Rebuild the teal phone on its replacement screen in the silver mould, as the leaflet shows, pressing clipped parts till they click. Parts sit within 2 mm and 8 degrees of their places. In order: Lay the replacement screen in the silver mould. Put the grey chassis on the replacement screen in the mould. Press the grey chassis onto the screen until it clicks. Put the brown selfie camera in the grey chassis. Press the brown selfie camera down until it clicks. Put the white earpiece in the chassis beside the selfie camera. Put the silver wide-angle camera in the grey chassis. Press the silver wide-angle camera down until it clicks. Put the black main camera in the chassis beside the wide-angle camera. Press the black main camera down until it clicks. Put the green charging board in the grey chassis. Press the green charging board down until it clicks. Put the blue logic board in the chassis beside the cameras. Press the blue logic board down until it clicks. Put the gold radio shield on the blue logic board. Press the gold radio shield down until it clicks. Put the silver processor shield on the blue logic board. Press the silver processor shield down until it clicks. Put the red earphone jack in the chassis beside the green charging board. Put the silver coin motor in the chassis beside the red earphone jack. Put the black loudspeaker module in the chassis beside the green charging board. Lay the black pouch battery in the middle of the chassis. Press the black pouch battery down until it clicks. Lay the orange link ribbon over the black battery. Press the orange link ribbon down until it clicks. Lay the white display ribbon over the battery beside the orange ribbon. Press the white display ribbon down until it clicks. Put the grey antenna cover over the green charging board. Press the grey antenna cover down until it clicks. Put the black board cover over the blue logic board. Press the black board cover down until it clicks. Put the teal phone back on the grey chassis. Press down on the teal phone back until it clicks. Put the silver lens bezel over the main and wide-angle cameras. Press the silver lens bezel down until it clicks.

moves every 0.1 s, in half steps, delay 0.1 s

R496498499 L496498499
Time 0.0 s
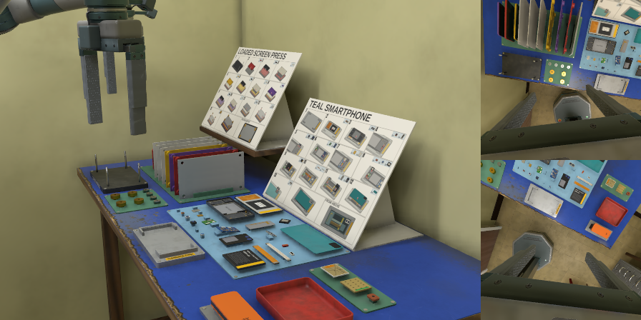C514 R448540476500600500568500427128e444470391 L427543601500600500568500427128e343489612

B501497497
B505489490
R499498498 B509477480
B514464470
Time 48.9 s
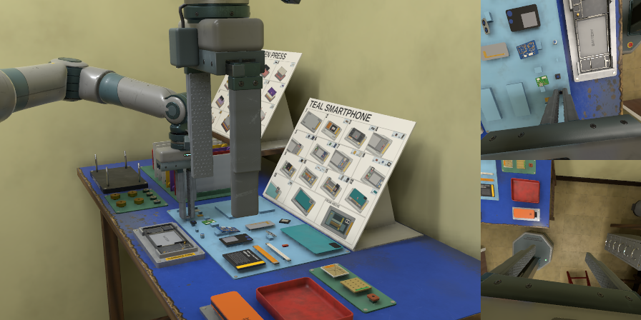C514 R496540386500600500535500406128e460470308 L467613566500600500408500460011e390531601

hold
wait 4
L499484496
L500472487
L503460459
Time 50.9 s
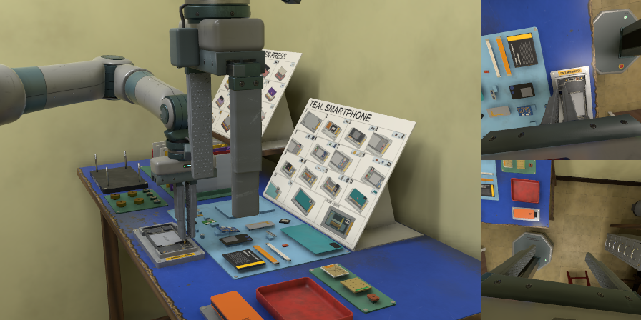C514 R496540385500600500535500406128e460470308 L471609521500600500409500458009e422530589

hold
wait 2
L498500501
hold
hold
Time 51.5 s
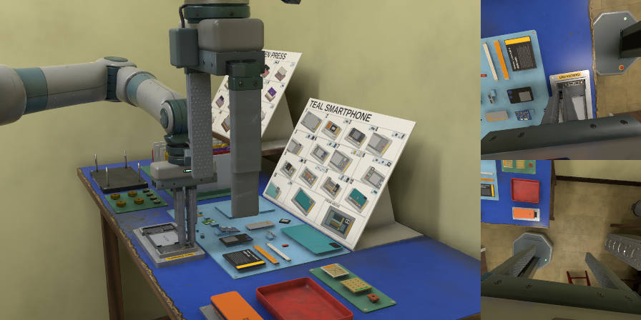C514 R496540385500600500535500406128e460470308 L471610520500600499409500458009e422531589

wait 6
L496500501
L496502501502498499500
L496504501
hold
hold
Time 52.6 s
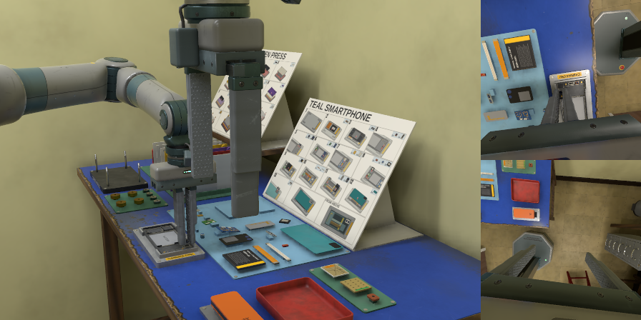C514 R496540385500600500535500406128e460470308 L471611520500600500409500458009e422531589

L498500501500500500504
hold
hold
hold
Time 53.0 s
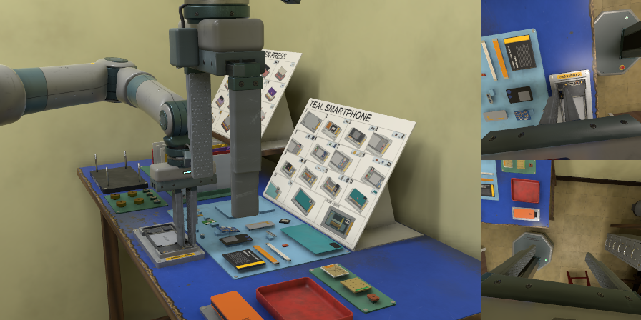C514 R496540385500600500535500406128e460470308 L471611520500600500409500458013e422531589

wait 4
L498498501
L497494499
L496494495
L494494489500500500487
L493498487
L495500491
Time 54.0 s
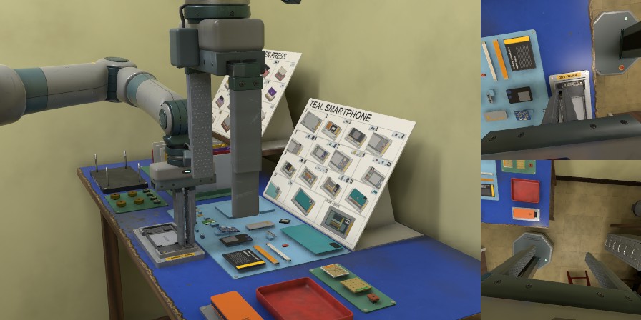C514 R496540385500600500535500406128e460470308 L470610519500600500409500458000e423531589

L496504495
L497506499
L498508501
L498510501
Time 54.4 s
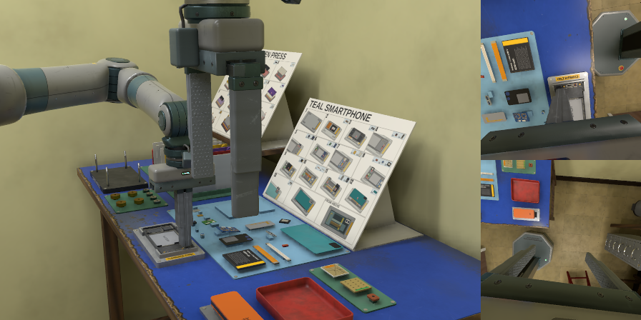C514 R496540385500600500535500406128e460470308 L470611519500600500409500458000e423531588

L498512501
L498514501
L498514501
hold
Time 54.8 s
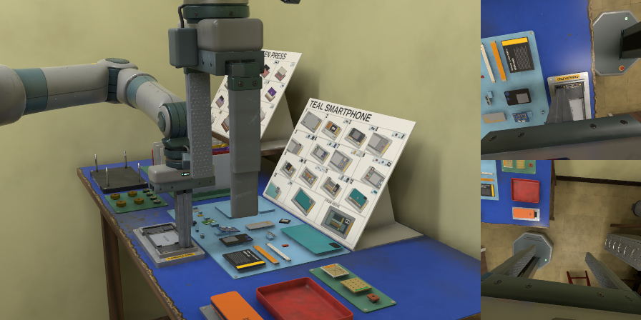C514 R496540385500600500535500406128e460470308 L470612519500600500409500458000e423531588

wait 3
L499498503
L499486509
L499476540
L501470576
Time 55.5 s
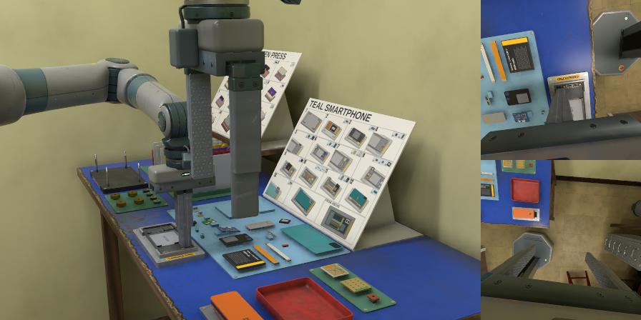C514 R496540385499600500535500406128e460470308 L470611519500600500409500458000e423531589

L502474614
L501484631499502498526
L501494637e406496539
L502500633e416496532
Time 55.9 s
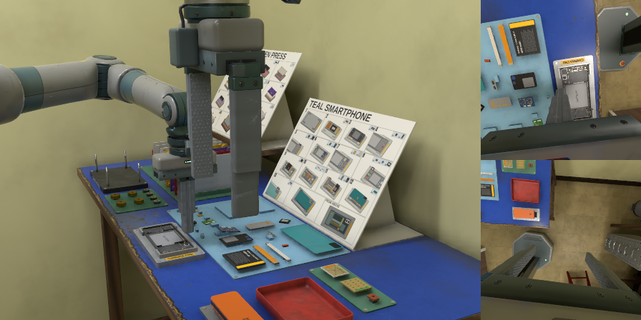C514 R496540385500600500535500406128e460470308 L471608535500600500409500458024e409530595

L501506618e432500524
L500510597e450502515
L498514568
L498518543
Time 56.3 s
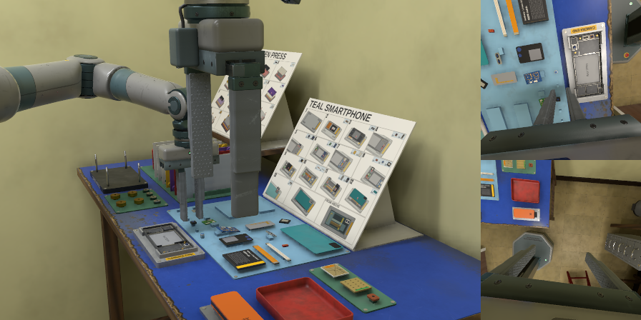C514 R496540386500600500535500406128e460470308 L471609553500600499409500459026e399529599

hold
L499508509
hold
hold
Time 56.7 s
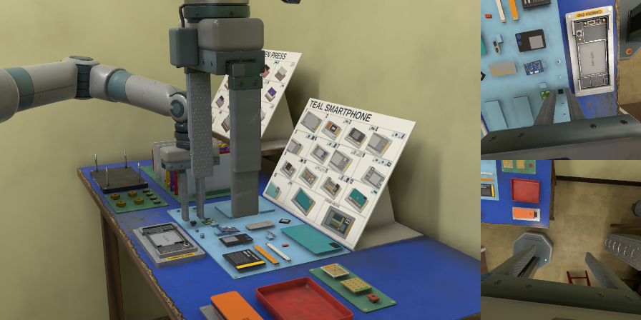C514 R496540386500600500535500406128e460470308 L471611557500600500409500459026e398530599

hold
L498504501500500500497
L499508503500500500496
L499512503
L500510500
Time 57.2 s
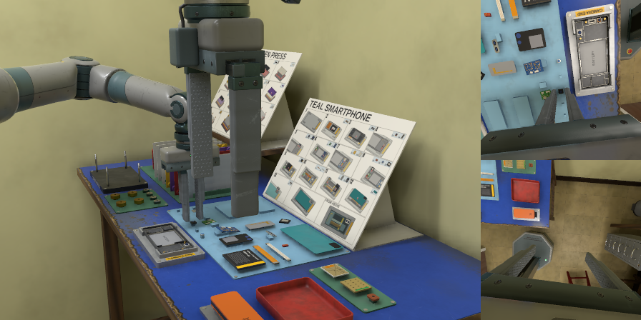C514 R496540386500600500535500406128e460470308 L471612557500600500409500458022e398531599

hold
L499504498
hold
L498500501500500500497
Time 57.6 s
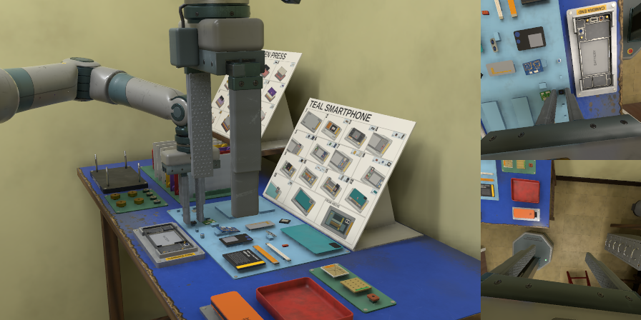C514 R496540386500600500535500406128e460470308 L471613557500600500409500458022e398531599

L498500501500500500496
hold
L498498501500500500497
hold
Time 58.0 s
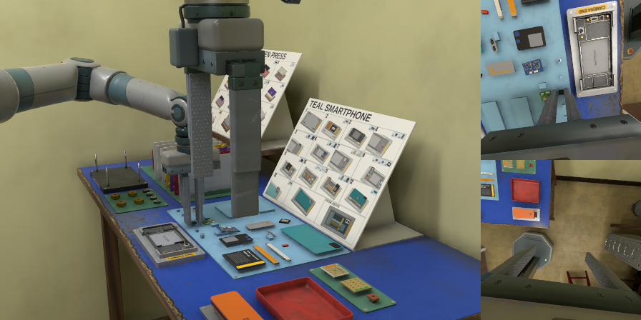C514 R496540386500600500535500406128e460470308 L471613557500600500409500458015e398531599

L497498499500500500497
hold
L497498499500500500497
hold
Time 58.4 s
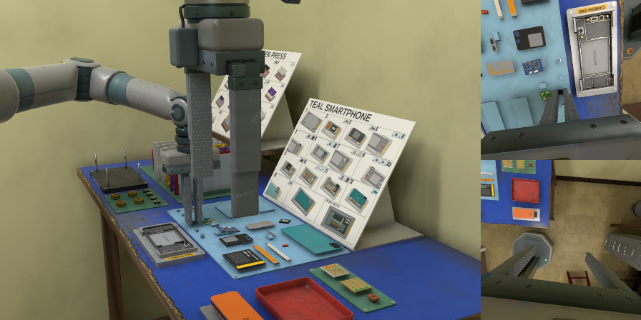C514 R496540386500600500535500406128e460470308 L471613557500600500409500458012e398531599

hold
L500498500502500499496
L500498500502500499508
hold
L497498499500500500500
hold
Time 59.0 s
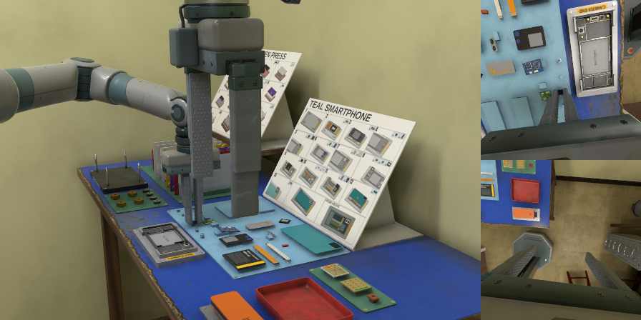C514 R496540386500600500535500406128e460470308 L471613557500600500409500459012e399531599

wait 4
L498484494
L499470484
L500462451
L501462417
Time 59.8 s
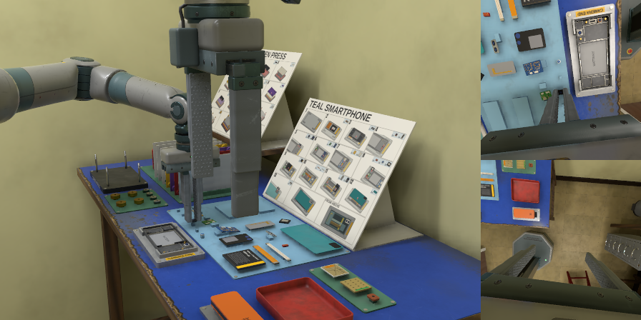C514 R496540386500600500535500406128e460470308 L471610555500600500409500458012e399530599

L502472383e576486474
L501482364e590490466
L501492358e600494459
L500500360e602502454
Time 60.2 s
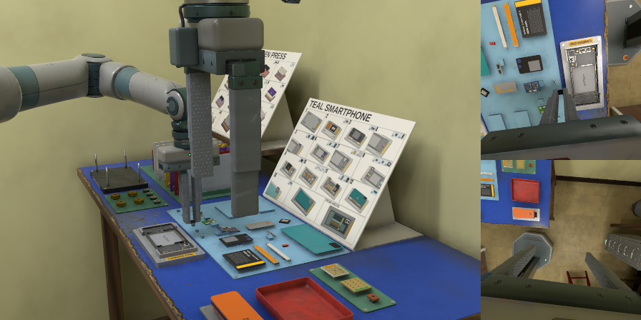C514 R496540385500600500535500406128e460470308 L472607536500600501409501458012e411528594

L499504375e592508455
L500510396498498501500e582508455
L498516427
L499518454
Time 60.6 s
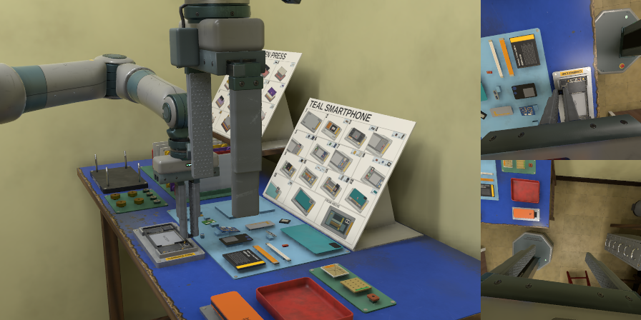C514 R496540385500600500535500406128e460470308 L472608519500600501409500458012e424529588

L498514477
hold
hold
hold
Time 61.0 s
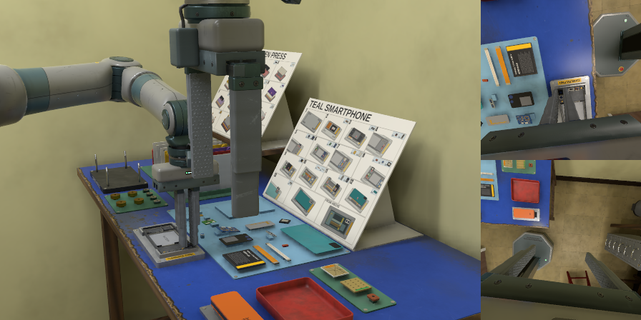C514 R496540385500600500535500406128e460470308 L472610516500600500409500458012e426530587

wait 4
L496500501
L495502504
L495504504
L495504504
hold
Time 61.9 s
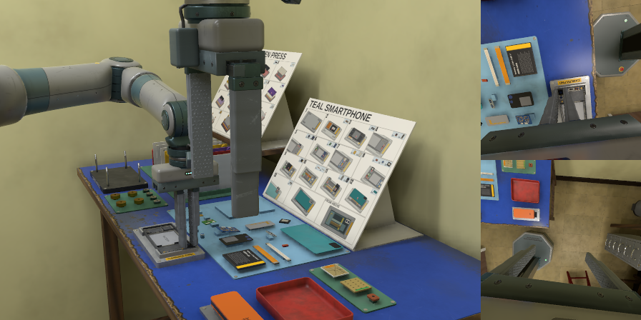C514 R496540385500600500535500406128e460470308 L472611517500600500409500458012e426531587

L497504503500502500510
L497504503500502500504
L499502503500500500497
hold
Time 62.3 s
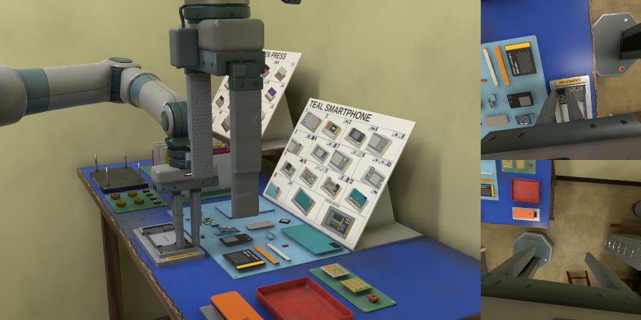C514 R496540385500600500535500406128e460470308 L472611517500600500409500458019e425531587

L498500501
L498500501502500499497
hold
hold
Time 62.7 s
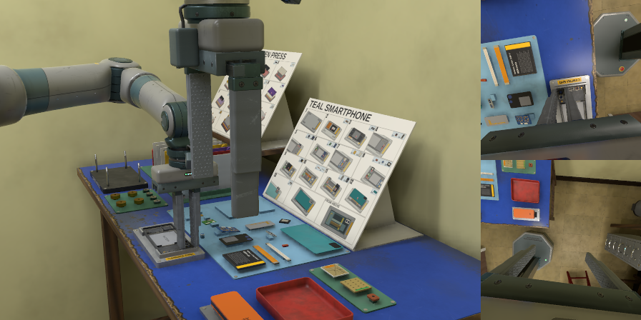C514 R496540385500600500535500406128e460470308 L472611517500600500409500458016e426531587

L498500501500500500500
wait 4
L498496501
L496494501
L494494500
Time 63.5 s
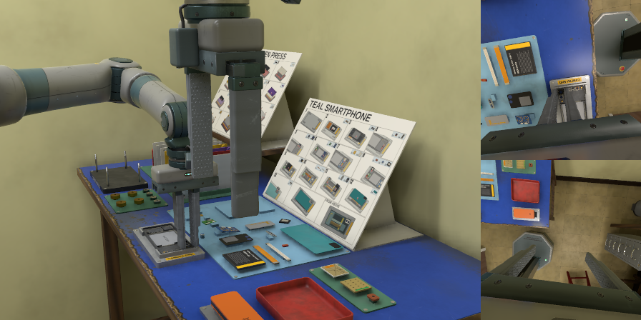C514 R496540385500600500535500406128e460470308 L472611517500600500409500458017e426531587

L489494500500500500483
L489498500
L492500501
L496504501
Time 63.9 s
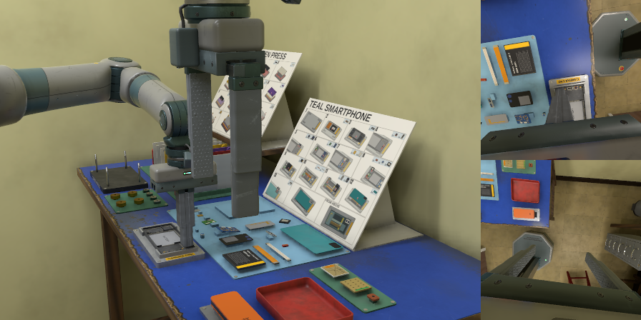C514 R496540385500600500535500406128e460470308 L471610517500600500409500458000e425531587

L498506501
L498508501
L497510499
L497512499
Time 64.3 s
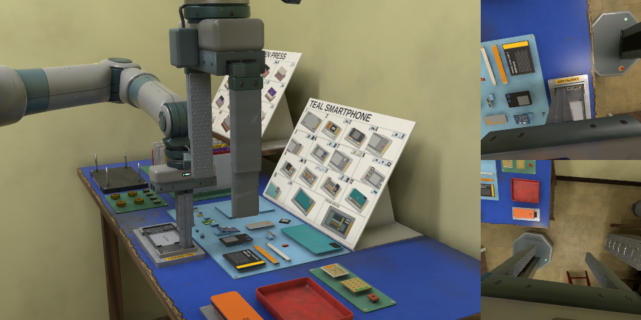C514 R496540385500600500535500406128e460470308 L471611517500600500409500458000e425531587

L497514499
L498514501
hold
L498514501
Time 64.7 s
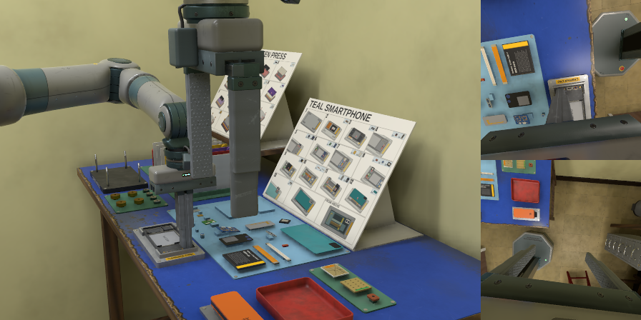C514 R496540385500600500535500406128e460470308 L471611517500600500409500458000e425531587

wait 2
L498500501
L499486509
L507476538500498500500
L512470572500494500500
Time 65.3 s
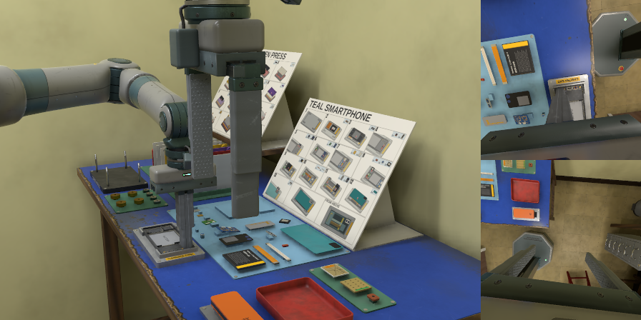C514 R496540385499600500535500406128e460470308 L471611518500600500409500458000e424531588

L520472605499492498500
L523482626499492498540
L527490637501492497540e427494534
L528496641502492499536e434496529
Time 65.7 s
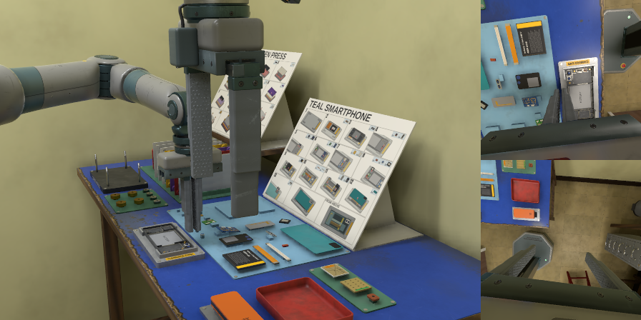C514 R496540385500600500535500406128e460470308 L475607535500600499411500454037e413529593

L527502637502492499500e446496521
L523508627502492499500e453502518
L519518608502492499500e468506511
L516524588
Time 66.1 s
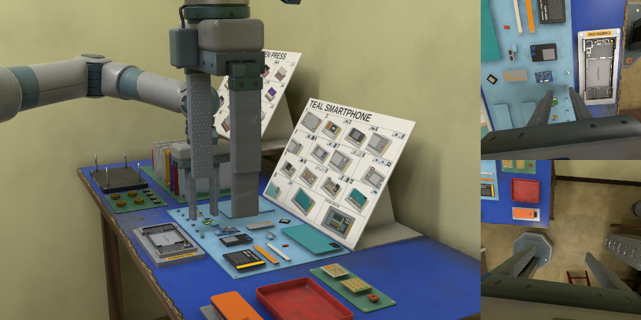C514 R496540385500600500535500406128e460470308 L479608555500600500413500451042e405529597

L510530558
L506528534
L501520515
hold
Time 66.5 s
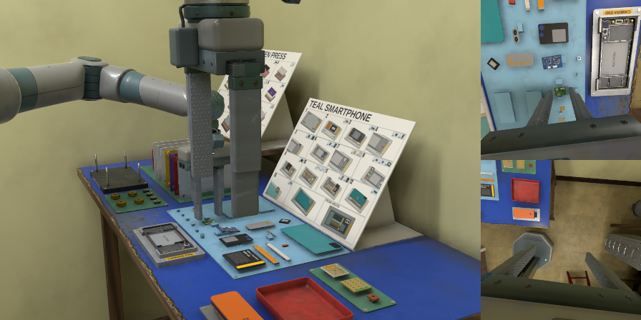C514 R496540386500600500535500406128e460470308 L480613562500600500414500449042e404531597

L498504501500498500500
hold
hold
hold
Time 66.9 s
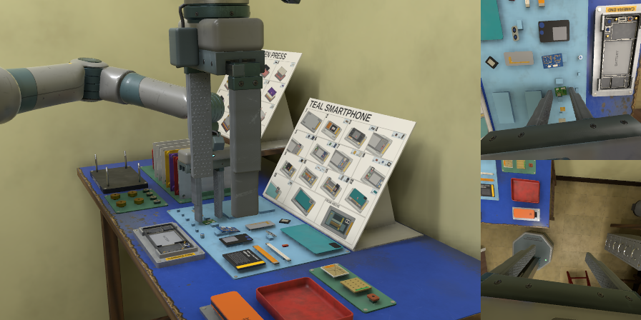C514 R496540386500600500535500406128e460470308 L480613563500600500414500449042e404531597

L499502498500500500497
L499504498499498498496
L499508498499498498497
L497510499
L497508499500500500500
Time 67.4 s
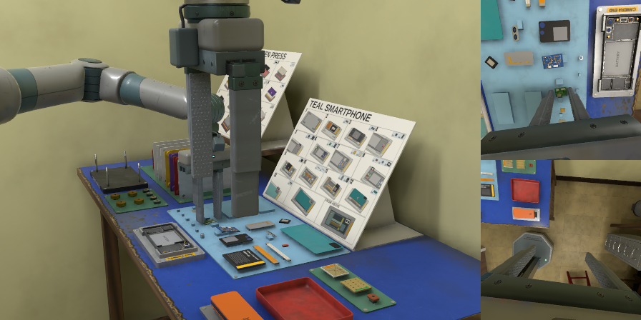C514 R496540386500600500535500406128e460470308 L480614562500600500415500448036e404532597

L497506499
hold
hold
hold
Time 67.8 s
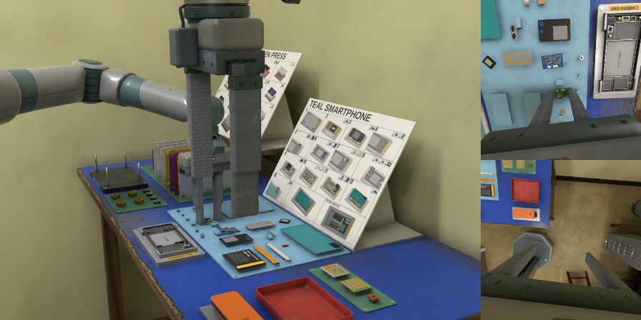C514 R496540386500600500535500406128e460470308 L480616562500600500414500448036e404532597

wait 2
L498498501500500500497
hold
L498500501500500500497
hold
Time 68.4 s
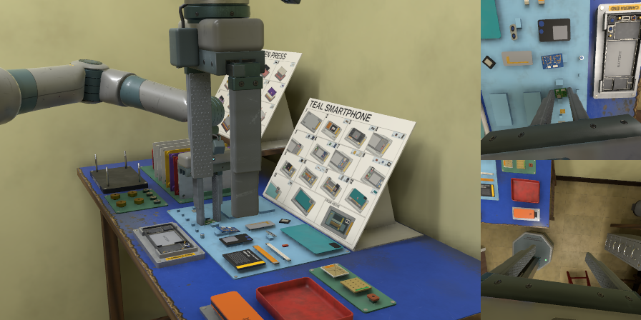C514 R496540386500600500535500406128e460470308 L480616562500600500414500448030e404532597

L498500501502500499497
hold
hold
L497500499500500500500
hold
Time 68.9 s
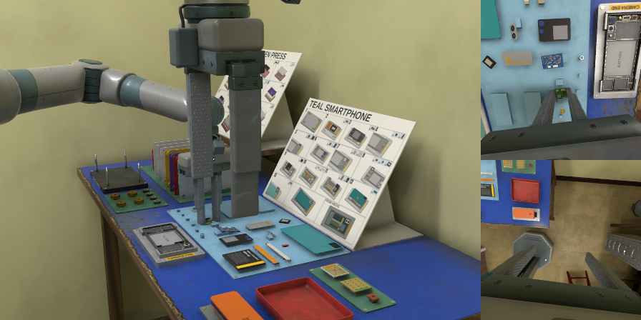C514 R496540386500600500535500406128e460470308 L480616562500600500414500448029e404532597

hold
L497484499
L492470494500502500500
L470454481500504500500
L444450462500508500500
L414458443500510500500
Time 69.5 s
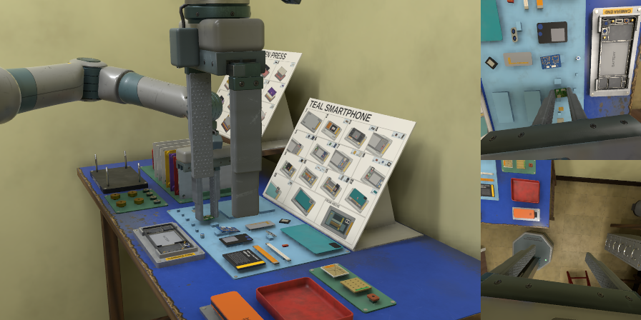C514 R496540386500600500535500406128e460470308 L477611560500600500414500450029e401531598

L398472432500510500500e453488512
L390486428500510500500e451492513
L393496429500510500500e457498511
L404504436499510503500e467502507
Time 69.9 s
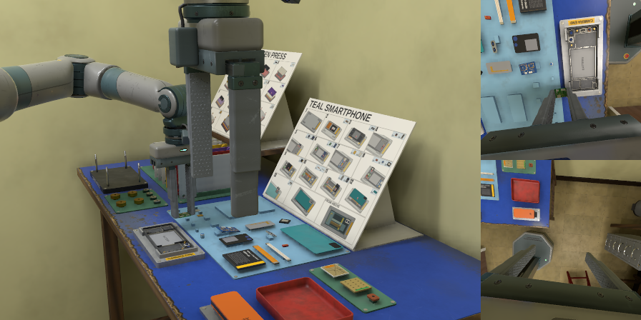C514 R496540385500600500535500406128e460470308 L462607550501600501411501454029e394529600

L420510447499508503500
L444514462
L464516476
L481514488
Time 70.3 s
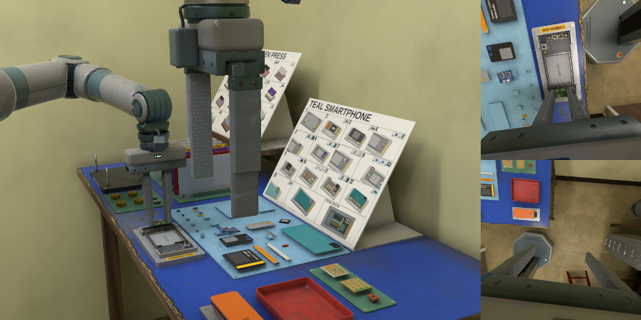C514 R496540386500600500535500406128e460470308 L452609543500600501410501457029e391530601

L489508493
hold
hold
hold
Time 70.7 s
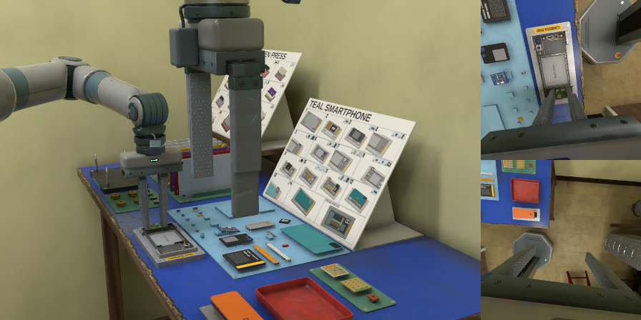C514 R496540386500600500535500406128e460470308 L451610542500600500409500458029e390531601

L500498500500502500500
hold
hold
hold
L497500499
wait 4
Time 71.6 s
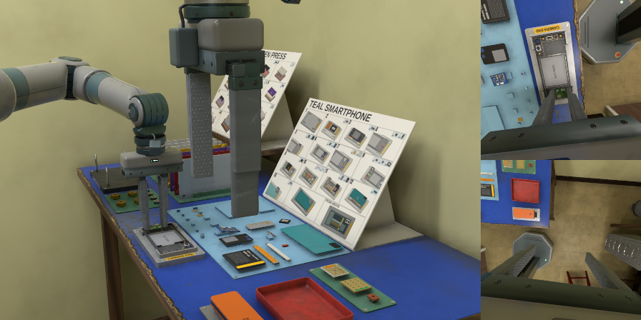C514 R496540386500600500535500406128e460470308 L451610543500600500409500458029e391531601

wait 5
L498500501
L498502501
L498504501
hold
hold
L498500501500498500504
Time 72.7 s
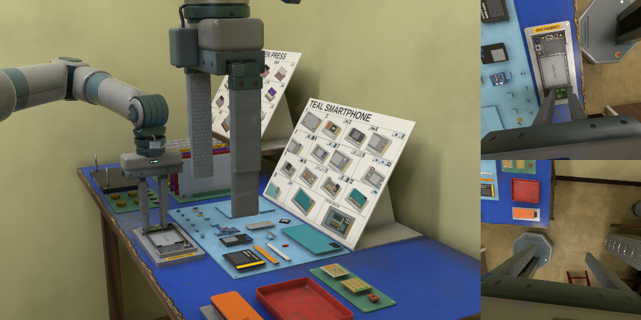C514 R496540386500600500535500406128e460470308 L451611543500600500409500458029e390531601

hold
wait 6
L497496499
L497494499
hold
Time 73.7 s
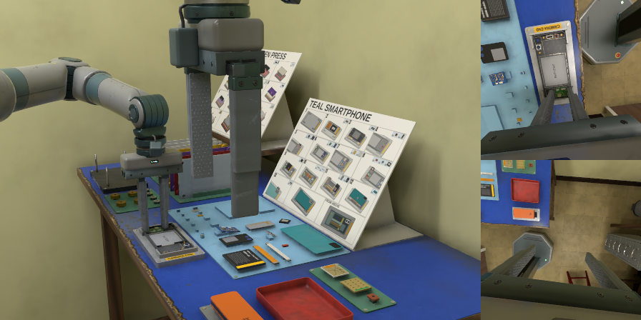C514 R496540386500600500535500406128e460470308 L451611543500600500409500457033e390531601

L499494498499500498467
L499498498
L499500498
L499506498
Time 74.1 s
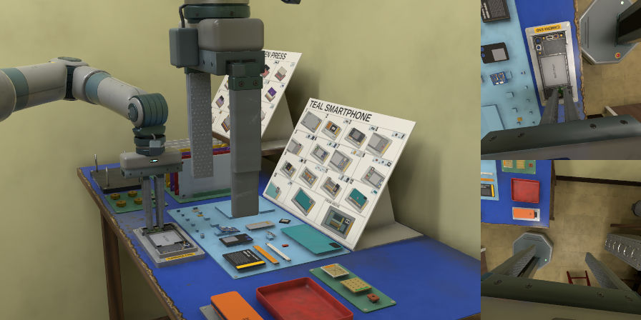C514 R496540386500600500535500406128e460470308 L451610543500600500410500457000e390531601

L497508499
L497512499
L498514501
L498514501
